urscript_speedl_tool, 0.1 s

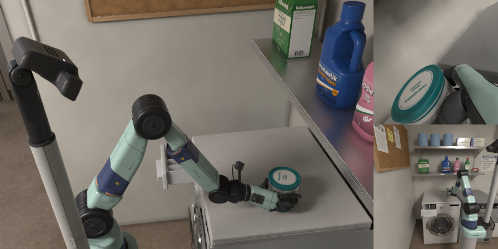R 300 873 896, 77 26 58, 60 0 -80, 96, tips 15 -18 120, 21 104 125, 4 94 125, -12 93 122, -27 87 110. Camera 1801, -3 55 84, 100 5 0

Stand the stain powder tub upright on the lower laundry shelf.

speedl(in_tool([0.104, -0.044, -0.048, 0.00, 0.00, 0.00]), a=5)
rq_move(0)
set_thumb([0.004, 0.029, 0.008])
set_index([-0.001, -0.039, 0.016])
set_middle([0.000, 0.000, 0.000])
set_ring([-0.001, 0.013, 0.000])
set_little([-0.004, 0.024, -0.006])
